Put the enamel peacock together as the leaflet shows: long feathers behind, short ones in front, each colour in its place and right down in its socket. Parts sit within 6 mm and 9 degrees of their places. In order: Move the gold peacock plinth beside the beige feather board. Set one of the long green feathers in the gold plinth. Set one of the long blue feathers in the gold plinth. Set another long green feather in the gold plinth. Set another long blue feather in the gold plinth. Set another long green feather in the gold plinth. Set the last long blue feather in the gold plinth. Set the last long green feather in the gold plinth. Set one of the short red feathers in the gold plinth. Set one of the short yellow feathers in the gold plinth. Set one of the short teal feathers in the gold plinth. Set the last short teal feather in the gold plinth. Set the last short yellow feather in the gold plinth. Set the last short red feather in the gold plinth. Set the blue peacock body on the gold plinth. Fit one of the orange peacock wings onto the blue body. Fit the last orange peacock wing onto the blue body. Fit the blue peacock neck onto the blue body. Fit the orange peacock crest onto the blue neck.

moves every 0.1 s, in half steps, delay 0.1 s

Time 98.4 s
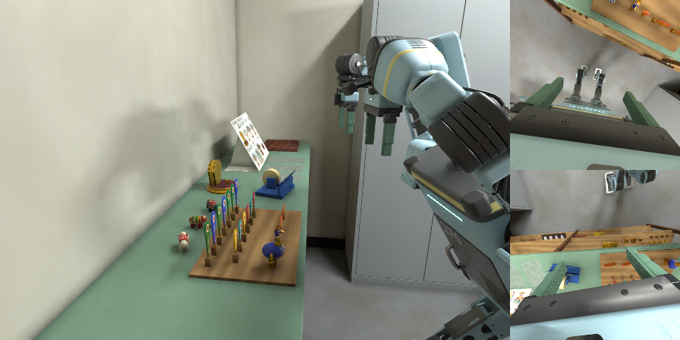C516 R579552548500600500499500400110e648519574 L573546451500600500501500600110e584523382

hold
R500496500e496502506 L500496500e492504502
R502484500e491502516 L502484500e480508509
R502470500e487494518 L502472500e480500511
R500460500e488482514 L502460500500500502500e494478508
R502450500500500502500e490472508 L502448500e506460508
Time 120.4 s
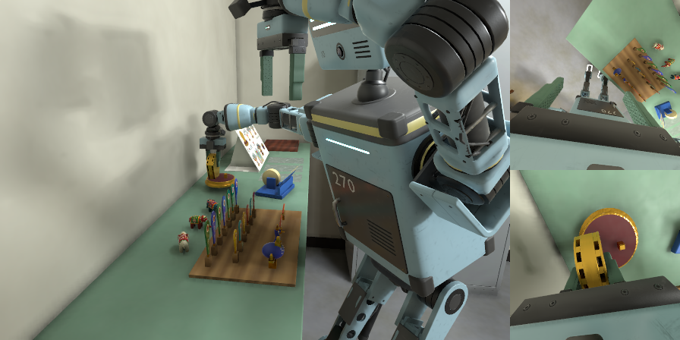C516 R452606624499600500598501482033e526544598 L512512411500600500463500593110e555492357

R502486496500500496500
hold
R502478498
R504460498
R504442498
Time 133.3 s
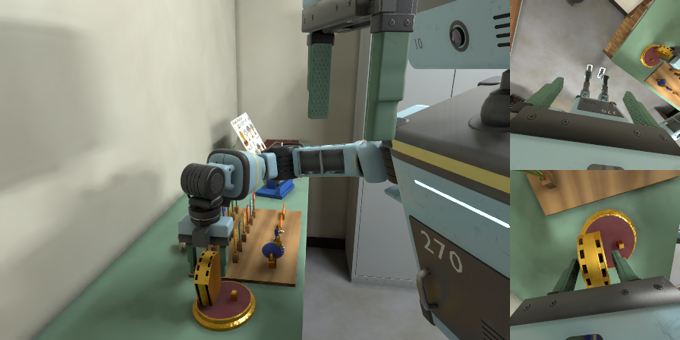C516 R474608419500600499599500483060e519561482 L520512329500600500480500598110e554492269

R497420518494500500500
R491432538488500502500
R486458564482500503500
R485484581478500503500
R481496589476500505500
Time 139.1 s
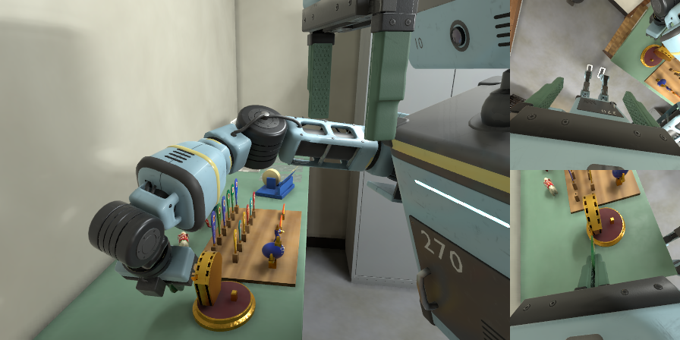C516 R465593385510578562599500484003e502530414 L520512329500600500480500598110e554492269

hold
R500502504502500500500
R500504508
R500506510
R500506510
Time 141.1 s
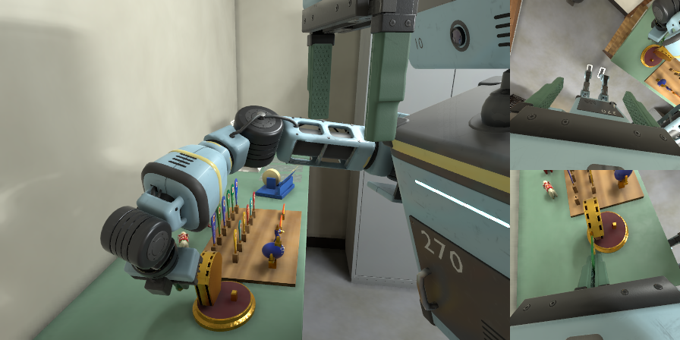C516 R466596391510577563599500484003e501531419 L520512329500600500480500598110e554492269

hold
hold
R498500500500500500523
hold
R500500500500500500500
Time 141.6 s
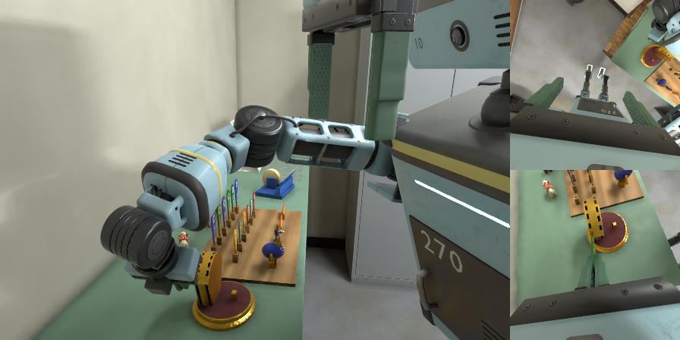C516 R466596391510577563599500484003e501531419 L520512329500600500480500598110e554492269

hold
R500500500
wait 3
R498484486
R495464474
R495446478494500500500e508468486
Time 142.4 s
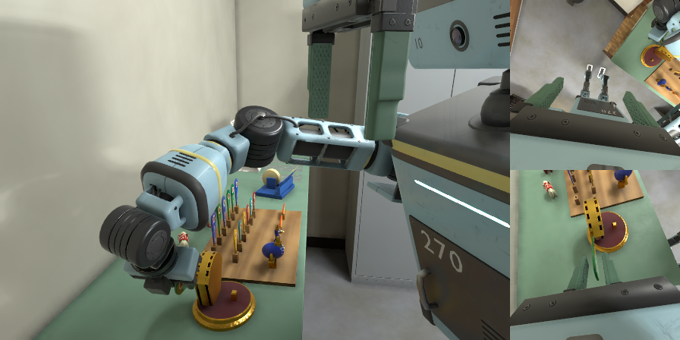C516 R466595390510577563599500484026e501531418 L520512329500600500480500598110e554492269

R496442496488500500500e510448510
R499464542484500503500e506448564
R505498584480500505500e502466614
R505512604478500503500e509482640
R505510604476500503500e518488633
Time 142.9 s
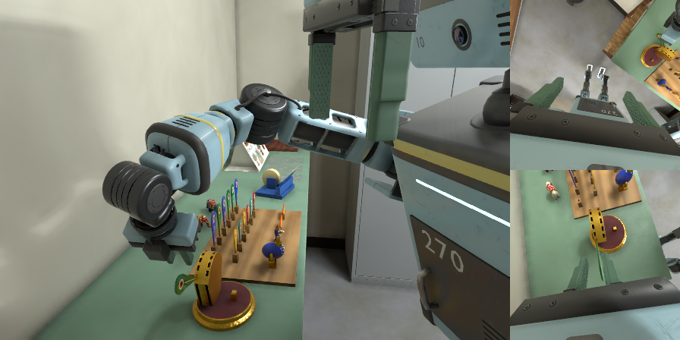C516 R465586397508584554599500484026e503520430 L520512329500600500480500598110e554492269

R507508602478500503500e528498631
R509508602478500503500e536512629
R507510604478500505500
R505510602478500505500
R507510602478500503500
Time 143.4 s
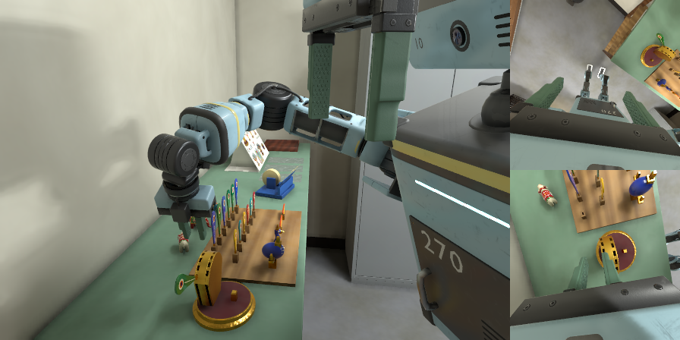C516 R467588425505594534599500485026e512521467 L520512329500600500480500598110e554492269

R507508604478500503500
R505508604478498503500e567528586
R505510602478498503500e570528576
R507510600478500503500e570532566
R507508594480500505500
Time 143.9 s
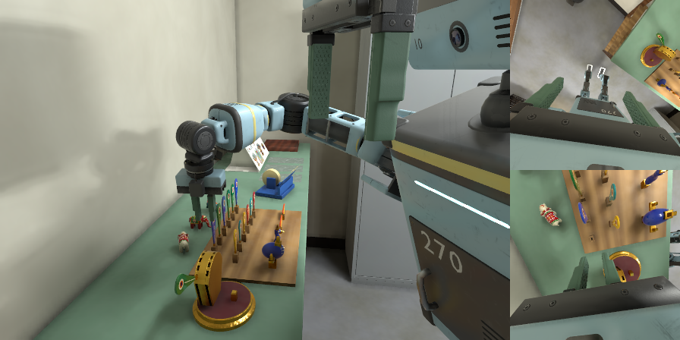C516 R469591454503599513599499486026e530529492 L520512329500600500480500598110e554492269

R504506574484500503500
R504506550490500500500
R501502524496500502500
hold
R500498500500500500500
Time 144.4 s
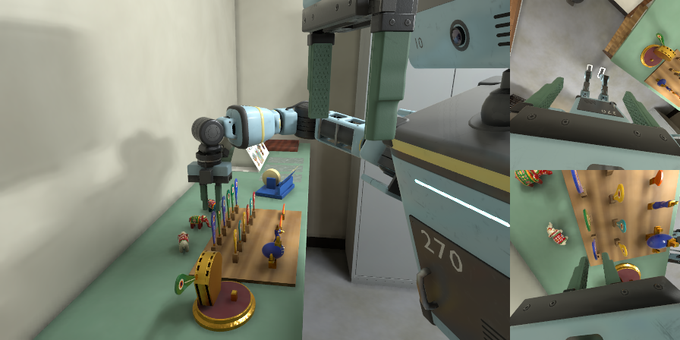C516 R470592471500600500599500486026e541535502 L520512329500600500480500598110e554492269

hold
hold
hold
R502516502
R502532504
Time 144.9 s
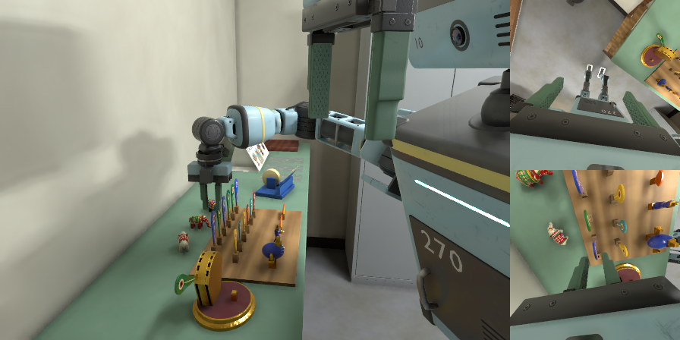C516 R470592471500600500599500486026e541535502 L520512329500600500480500598110e554492269

R502542504
R500546500
R500542500
R500532500
R500518500500502500500
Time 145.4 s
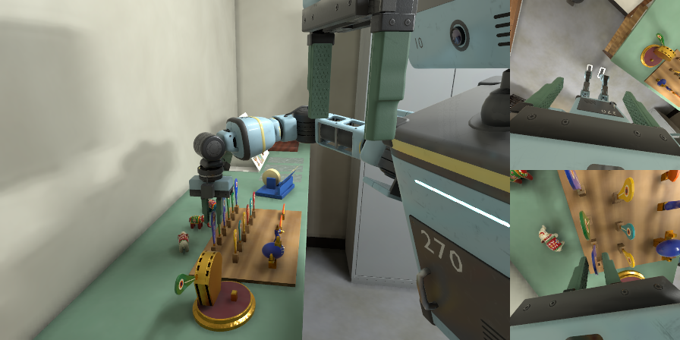C516 R470603472501600500599499486026e541538502 L520512329500600500480500598110e554492269

hold
hold
R500500500500500500474
hold
hold
hold
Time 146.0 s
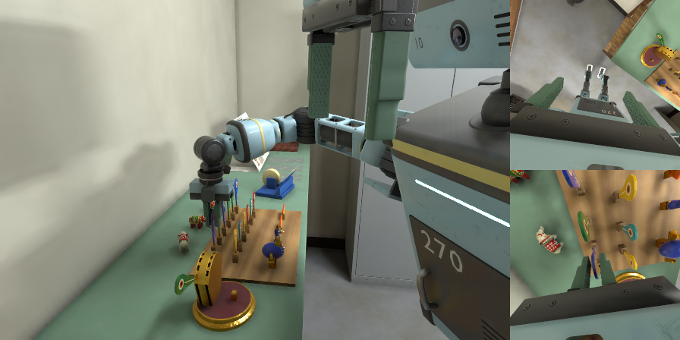C516 R470605472501600500599499485010e541539502 L520512329500600500480500598110e554492269

hold
hold
R502478500
R500456498e500484500
R498430494e498476496
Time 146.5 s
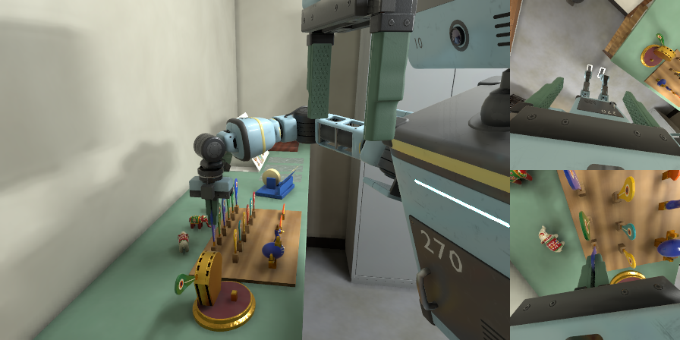C516 R470602472500600500599500485003e541538502 L520512329500600500480500598110e554492269

R493418484504500500500
R481430459510500498500
R470456435518500495500
R463474419522500495500
R467484411522500497500e426462426
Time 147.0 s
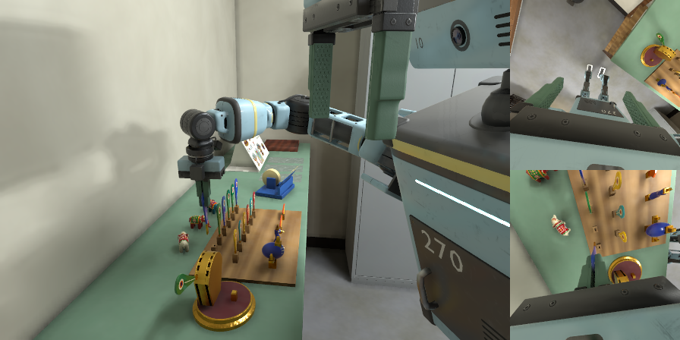C516 R465585461502599510599499485003e534530496 L520512329500600500480500598110e554492269

R475490409522500497500e431464420
R483490407522500497500e437468414
R487490406522500497500e441474406
R489488404524500497500e445478400
R495488404524500495500e453484397
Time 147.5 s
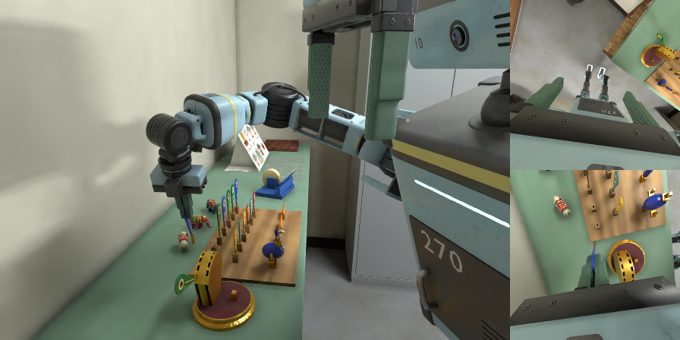C516 R460582435505595531599500485003e515521473 L520512329500600500480500598110e554492269

R501488402524500495500e458488391
R505486404522500497500e466490391
R509486406522500497500e474494389
R515490405522502495500e480504389
R519488407522502497500e488506390
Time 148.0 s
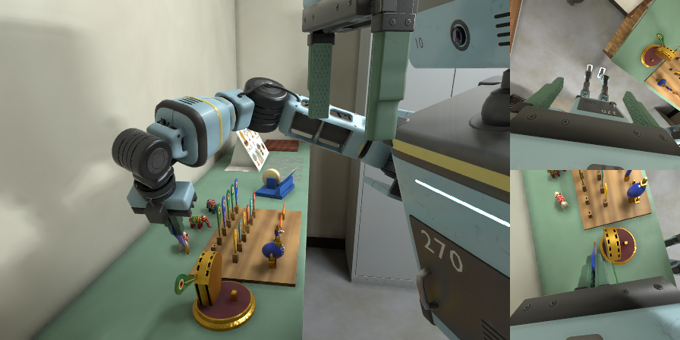C516 R461579408509585551599500484003e505518443 L520512329500600500480500598110e554492269

R525496421520500497500e495508406
R524500439516500497500e503500422
R517516477510500498500e503498456
R508522506e500498492
R504518512
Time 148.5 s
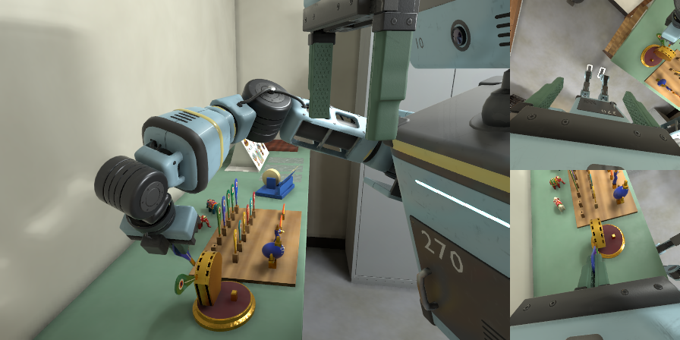C516 R466580393511577563599500484003e504519420 L521512329500600500480500598110e554492269

R500506506500500500500
R500500500
hold
hold
hold
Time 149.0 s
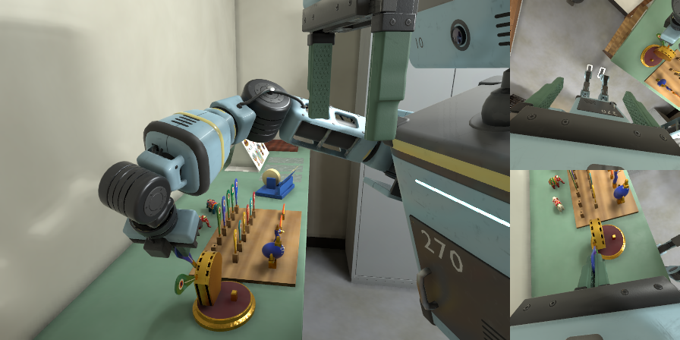C516 R467581394511577563599500484003e504519421 L520512329500600500480500598110e554492269

R500500502
R500502502
R502504504
R502506506
R502506506
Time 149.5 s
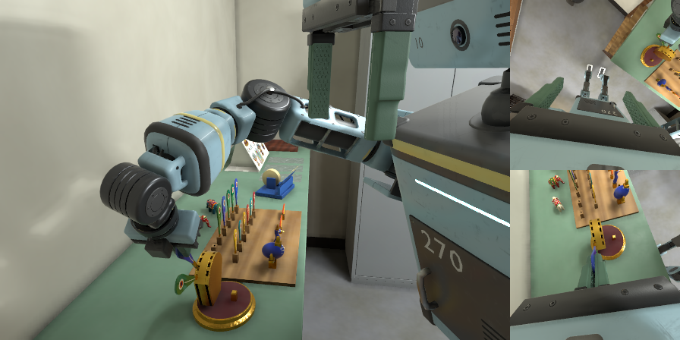C516 R467582395510577563599500484003e504519422 L520512329500600500480500598110e554492269

R502506506
R500506508
R500508508
R502508506
R502508506
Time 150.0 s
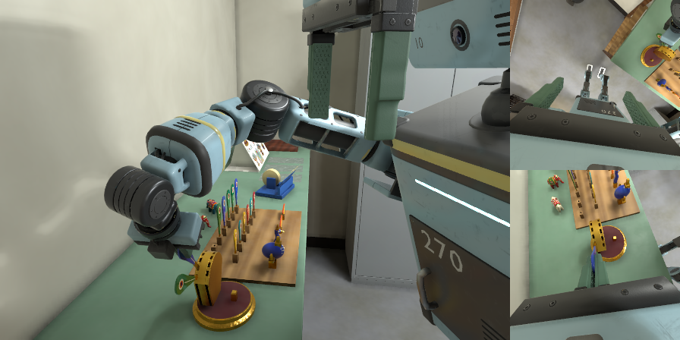C516 R467584397510577563599500484003e503519424 L520512329500600500480500598110e554492269

R500508506
R500508508
R500508508
R502508506
R502508506
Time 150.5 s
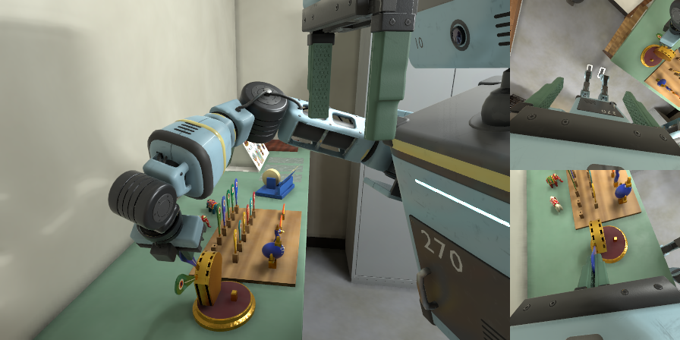C516 R467586399511577563599500484003e503520426 L520512329500600500480500598110e554492269

R500508506
R500508508
R500508508
R500500500
hold
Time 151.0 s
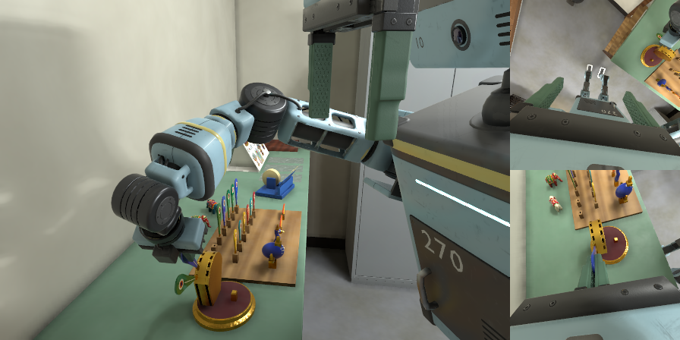C516 R468587400510577563599500484003e503520427 L521512329500600500480500598110e554492269

hold
hold
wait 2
R500500500500500500523
hold
hold
